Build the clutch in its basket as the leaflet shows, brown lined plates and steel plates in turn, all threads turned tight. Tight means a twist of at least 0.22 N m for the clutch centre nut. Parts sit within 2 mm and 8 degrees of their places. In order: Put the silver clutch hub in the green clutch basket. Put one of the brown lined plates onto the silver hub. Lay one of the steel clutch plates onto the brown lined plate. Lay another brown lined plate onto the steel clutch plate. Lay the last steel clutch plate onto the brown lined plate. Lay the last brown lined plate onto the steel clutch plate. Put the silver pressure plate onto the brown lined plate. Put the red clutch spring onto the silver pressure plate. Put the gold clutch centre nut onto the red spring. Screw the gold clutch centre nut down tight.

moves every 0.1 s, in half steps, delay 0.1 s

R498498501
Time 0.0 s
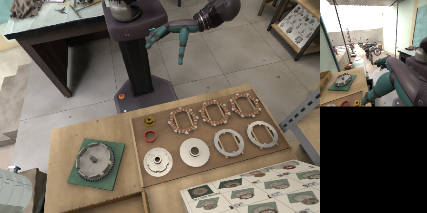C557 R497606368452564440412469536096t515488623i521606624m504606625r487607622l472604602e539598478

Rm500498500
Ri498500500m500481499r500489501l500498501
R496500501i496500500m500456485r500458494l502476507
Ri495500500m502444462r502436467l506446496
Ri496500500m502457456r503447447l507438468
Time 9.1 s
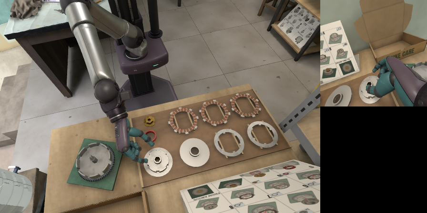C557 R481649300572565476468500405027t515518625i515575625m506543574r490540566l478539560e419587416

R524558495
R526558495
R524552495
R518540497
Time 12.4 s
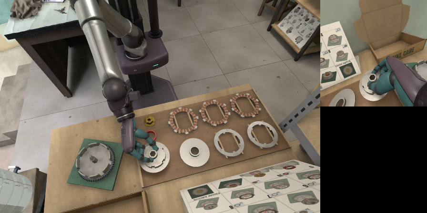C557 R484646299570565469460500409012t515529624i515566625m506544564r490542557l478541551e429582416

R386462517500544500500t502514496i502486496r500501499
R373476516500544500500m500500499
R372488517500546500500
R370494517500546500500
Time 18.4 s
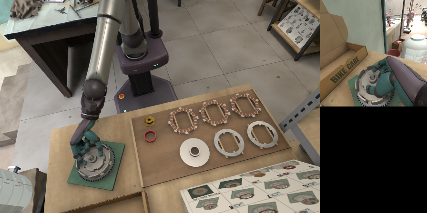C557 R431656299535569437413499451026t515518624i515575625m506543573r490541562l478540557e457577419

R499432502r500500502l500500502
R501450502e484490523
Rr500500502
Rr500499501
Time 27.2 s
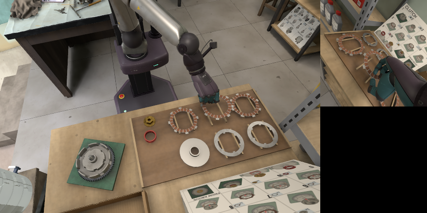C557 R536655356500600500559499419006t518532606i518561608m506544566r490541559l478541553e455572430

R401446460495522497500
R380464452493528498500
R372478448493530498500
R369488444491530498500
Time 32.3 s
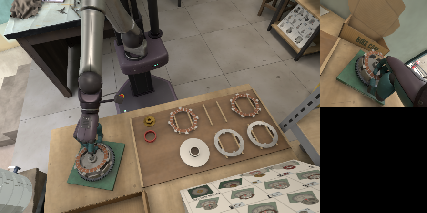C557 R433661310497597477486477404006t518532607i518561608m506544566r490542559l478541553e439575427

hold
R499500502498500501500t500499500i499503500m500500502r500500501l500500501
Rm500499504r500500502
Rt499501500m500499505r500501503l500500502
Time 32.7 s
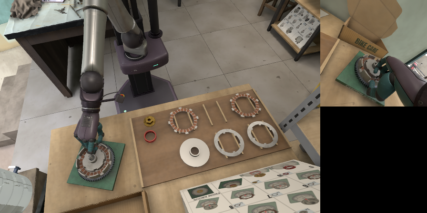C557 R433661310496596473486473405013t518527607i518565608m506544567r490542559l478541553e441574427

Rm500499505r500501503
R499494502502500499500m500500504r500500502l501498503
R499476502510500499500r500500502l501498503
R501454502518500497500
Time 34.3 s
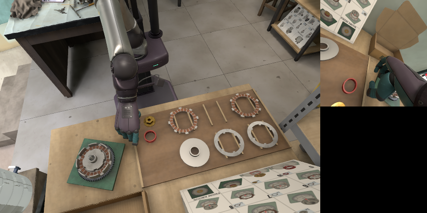C557 R474648316500600493501493400015t517526607i517569608m506543574r490540566l478539559e445573428

R634504517504486501500
R636502517504486499500
R636504517504484499500e532516461
R634504517502484499500e536518458
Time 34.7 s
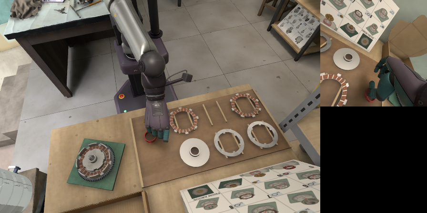C557 R497649319500600496510496401015t517526607i517569608m506543574r490540566l478539559e451575424

R634508517502484499500e539522455
R634510517502486501500
R634516517504486499500
R632522516504486499500
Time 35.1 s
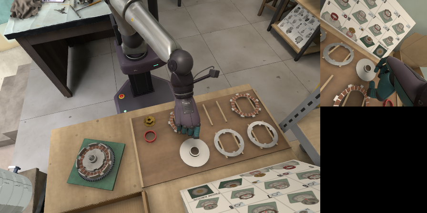C557 R520651321500600497519497402015t517526607i517569608m506543574r490540566l478539559e458578416

R623532516504486499500
R612540513502486499500
R587546512502490499500
R559544508
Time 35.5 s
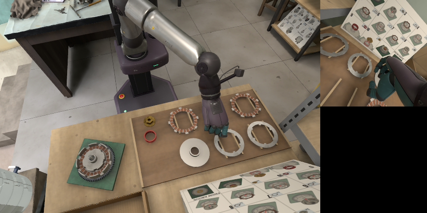C557 R542656324500600500527500404015t517526607i517569608m506543574r490540566l478539559e468584409

R529530506
R511516503
hold
hold
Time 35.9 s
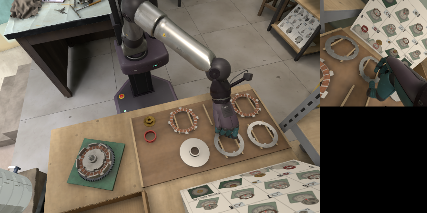C557 R550662325500600500529500404015t517526607i517569608m506543574r490540566l478539559e473588406

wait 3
R496496501
hold
hold
R496498501
hold
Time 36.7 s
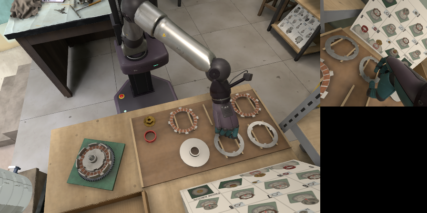C557 R550662325500600500529500404015t517526607i517569608m506543574r490540566l478539559e473588406

hold
R499510502
R501524502e504510491
R502538501498502501500e509512487
R502540501
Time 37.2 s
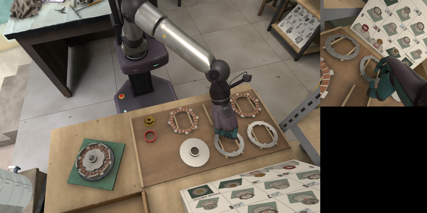C557 R550664325500600500529500404015t517526607i517569608m506543574r490540566l478539559e473588406

R501534502
R499524502
R498514501
hold
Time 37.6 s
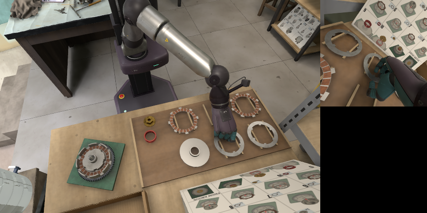C557 R551670325500600500528500404015t517526607i517569608m506543574r490540566l478539559e475589404

hold
Rt500505500i500495500
hold
Ri500495500
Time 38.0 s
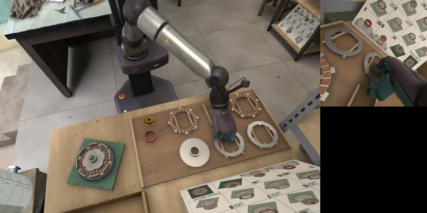C557 R551671325500600499528500404012t517528607i517566608m506543574r490540566l478539559e475590404

Ri501495500
Ri501495500
Rt500502500i501495500
Rt500503500i500495500
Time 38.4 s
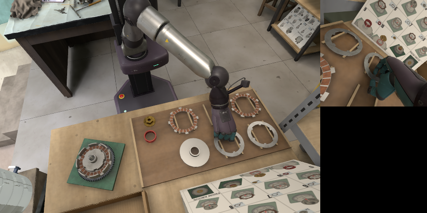C557 R551671325500600499528499404007t517531607i518561608m506543574r490540566l478539559e475590404

Rt500500499i500499499
Rt500502498i500497498m500500498r500500498l501500499
Rm500500497r500500497l501500497
Rt501503498i501496498m500500497
Rt501502499m500500497r500500497
Rm500500497r500500497l500501498
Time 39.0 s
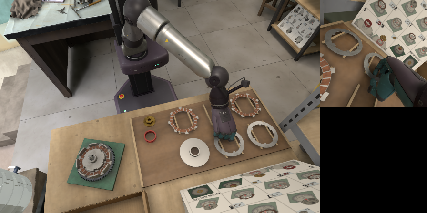C557 R551671325500600499528499404004t517532606i518559608m506544571r490540563l479539557e475590404

Rt500501500m500500497
Rm500500497r500501498l500501498
hold
R499498502
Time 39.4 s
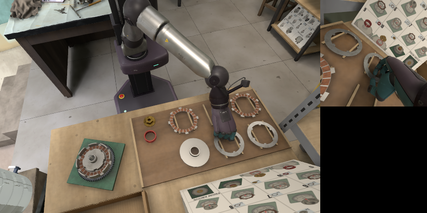C557 R551670325500600499528499404004t518533606i519559607m506544568r490540561l479540555e475590404

R499484502
R499466502
R496434501t499502499i500496499r500501499
R494412500
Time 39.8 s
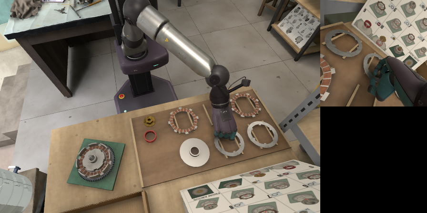C557 R551669325500600500528500404003t518533606i519558608m506544567r490541560l479540554e475589405

R480404497500502500500
R459410495498506501500
R426426490496516501500
R396444487492526502500
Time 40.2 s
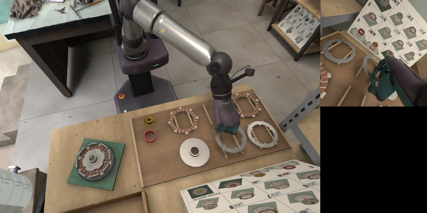C557 R548654325500600499527499404002t517534606i518559609m506544567r490542559l479540554e472586408

R372464483490534503500e459464545
R361478480488536503500
R359488481488538501500
R359494481488538503500
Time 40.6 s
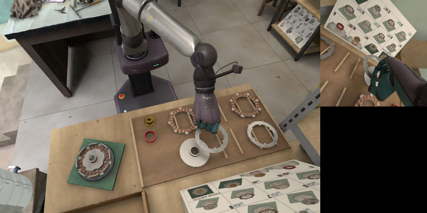C557 R529647321498600494510495401002t517534606i518559609m506544567r490542559l479540554e465579416

R359498481488538501500
R359500481488538503500
R356500479488536503500
R359500481488536503500
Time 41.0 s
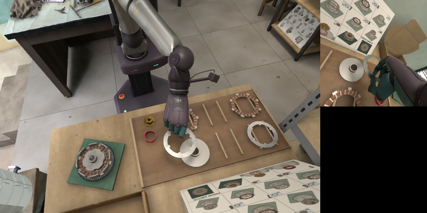C557 R505646318495599488488488402002t517534606i518559609m506544567r490542559l479540554e461575423

R358498479488538503500e481494514
R361500480488538503500t500500501i501495496
R361500480488538503500
R359500481488536503500
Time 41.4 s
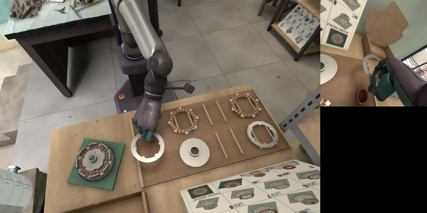C557 R481646313490598483467481408002t517534606i518558609m506544567r490542559l479540554e458574426

R359498481488536501500
R361500480488536501500
R368502482488534503500
R380506483490526503500
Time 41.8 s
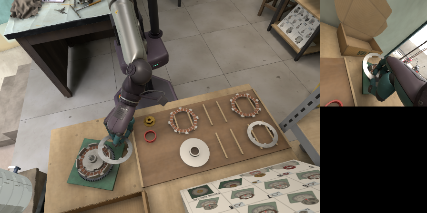C557 R457647310486597479448475418003t517533607i518557607m506543567r490542559l479540554e456574426

R407520488494516502500
R433538490t500502498i501497498m500501500
R463550496
R483550499
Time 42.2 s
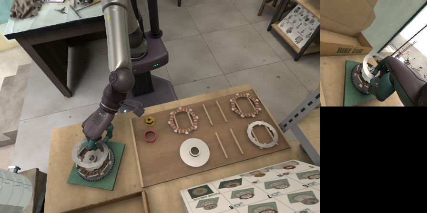C557 R440650307482596477439471426003t517533607i518558607m506544566r490542559l479540554e455575423

R494534502e497508484
hold
R501504502
hold
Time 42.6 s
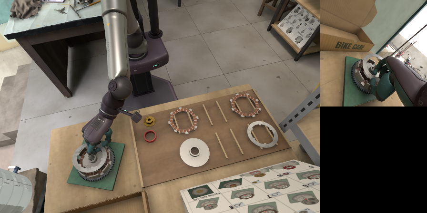C557 R438656306482596477439471426003t518533606i519558608m506544567r490542559l479540554e454576420

hold
R501498502
hold
hold
R501498502
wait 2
R501500502500502500500
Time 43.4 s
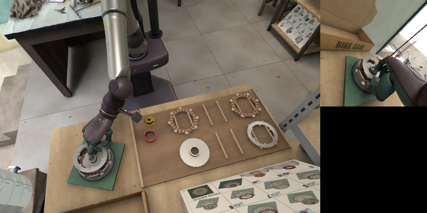C557 R438657306482596477439471426003t518533606i519558608m506544567r490542559l479540554e454577420

R501500502501506502500
R500504500
R500506500
R498508501498502501500
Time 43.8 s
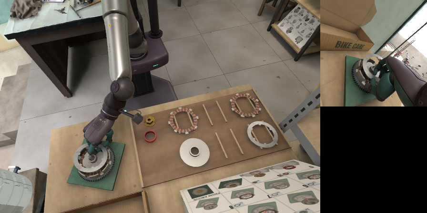C557 R438657306481596478438471427003t518533606i519558608m506544567r490542559l479540554e455577419

R499508502
R499510502
R501510502
R501510502
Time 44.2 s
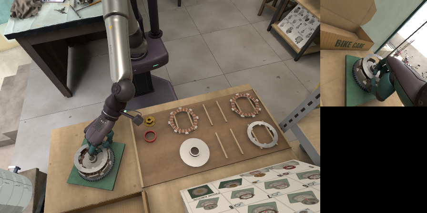C557 R438659306480595478437470428003t518533606i519558608m506544567r490542559l479540554e456577418

R501508502
R499510502
hold
R498498501
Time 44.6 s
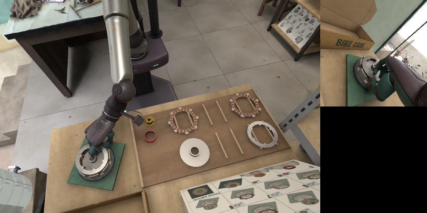C557 R438660306480595477437470428002t517535604i519559608m506544567r490542559l479540554e456578418

hold
hold
hold
hold
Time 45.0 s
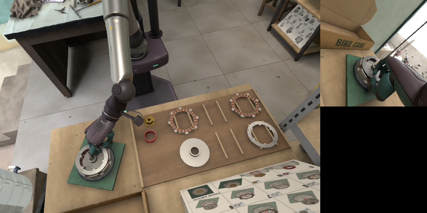C557 R438660306480596478437470428002t517535605i519559608m506544567r490542559l479540554e456578418

hold
R499498502497500503500i500497499
R499498502492500509500t500497501i499500499m500499503r500500502l500500502
R501496502486500515500t500495502i499505500m500500506r500499505l501498503
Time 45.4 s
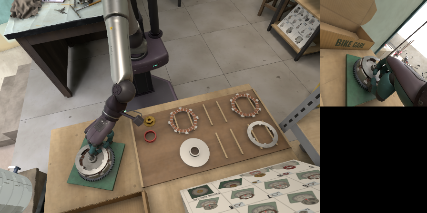C557 R438660306480595477438469428002t517535605i519559608m506544567r490542559l479540554e456578418

R501496504480500516500t500493503i499507499m500499507r499500504l500499505
R501498504483500513500t500494502i499507500r499500503l500499504
Rt500494502m500500502r500500502
Ri500501500m500500501
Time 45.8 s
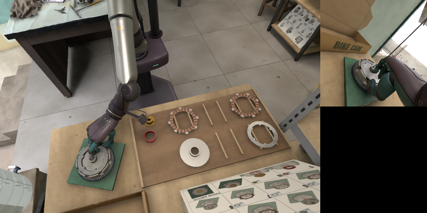C557 R438659306472591468441458432009t517530606i517566608m507543574r490542564l478539559e459577419

Rt500496501
R498502501r500499501
R498498501t500497502
R498480501
R498460501
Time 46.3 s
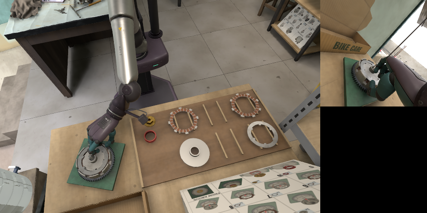C557 R438658306471590468441457432012t517527606i517566608m507543574r490540566l478539559e460577419

R498442499t500500501
R495438497504496499500t500502499
R487450491512488492500
R480466483523480487500
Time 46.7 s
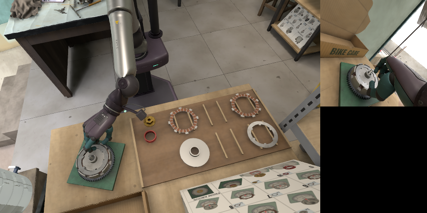C557 R438650306472591468441458431013t517527607i517566608m507543574r490540566l478539559e459576422

R475482478528474481500
R474490474532470480500
R474494474532470480500
R473496472532468480500
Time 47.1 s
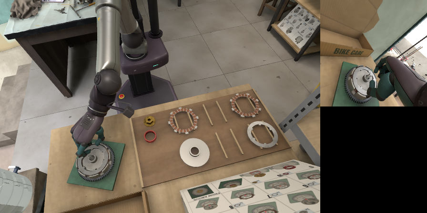C557 R434647302485597481449476417012t517528607i517566608m507543574r490540566l478539559e451576422

R474496474530470481500
R474498476528472481500
R483498484521480486500
hold
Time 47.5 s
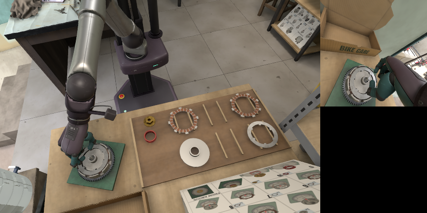C557 R431647298498600497462497407012t517528607i517566608m507543574r490540566l478539559e440580415

R498498501
hold
hold
Rt499494500i499506500
Rt498485505i498517507
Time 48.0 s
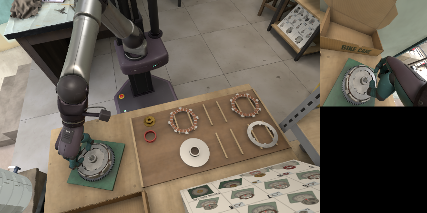C557 R430647298500600500465500406012t517528607i517566608m507543574r490540566l478539559e436583413

R501498502t498481513i497525517
Rt501478517i499519516
Rt501486512i500509509
Rt501492505i500503502
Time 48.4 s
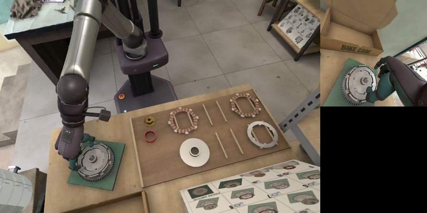C557 R430647298500600500465500406043t516509619i514591623m507543574r490540566l478539559e436583413

Rt498497501
Rt500498500i500502500
Rt499499500
hold
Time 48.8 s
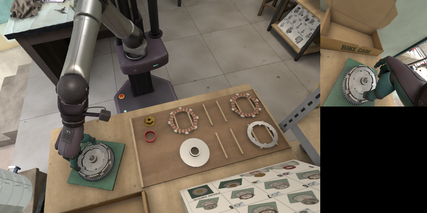C557 R430647298500600500465500406053t516500624i515593625m507543574r490540566l478539559e436583413

Rt499500500
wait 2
R501512502
R501524502
R501536502
R501538502
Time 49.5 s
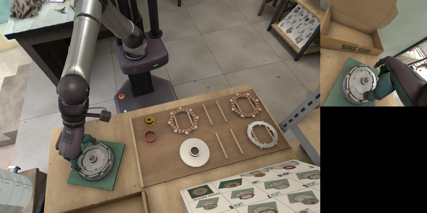C557 R430648298500600500465500406054t515500624i515594625m507543574r490540566l478539559e437583412

R499534502
R499530502
R499520502
hold
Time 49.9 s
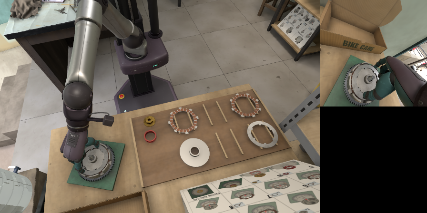C557 R430655298500600500465500406054t515500624i515594625m507543574r490540566l478539559e436583411

hold
hold
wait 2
R501502502
R501504502
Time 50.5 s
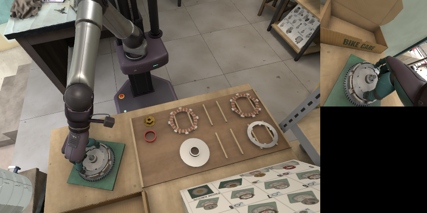C557 R430656298500600500465500406054t515500624i515594625m507543574r490540566l478539559e437584411

R499508502
R498508501
R499508502
R501498502
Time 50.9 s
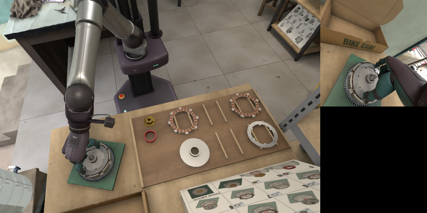C557 R430657298500600500465500406054t515500624i515594625m507543574r490540566l478539559e437584411

hold
hold
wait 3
R499500502500498500500
R501500502500496500500
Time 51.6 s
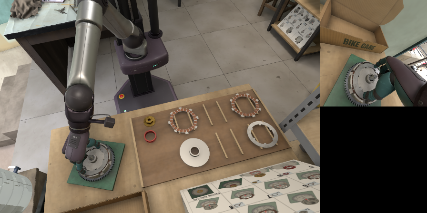C557 R430657298500600500465500406054t515500624i515594625m507543574r490540566l478539559e437584411

R501500502500492500500
R502502501498490501500t499500500
R503502503498490501500
R503502503500490500500
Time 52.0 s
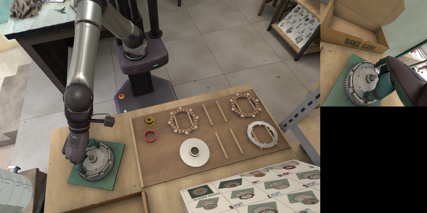C557 R430657298500600500468500405054t515500624i515594625m507543574r490540566l478539559e436584411

R503500503500492500500
R501502504500492500500
R503502503500492500500
R503504503500490500500
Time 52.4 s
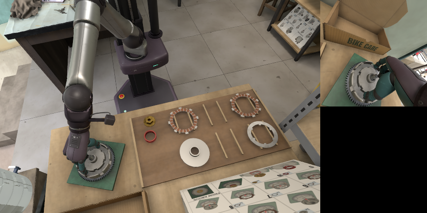C557 R431658298500600500473500404054t514500624i515594625m507543574r490540566l478539559e434584412

R503504503500490500500
R505506503500490500500
R505506503500492500500
R505504503m499500501
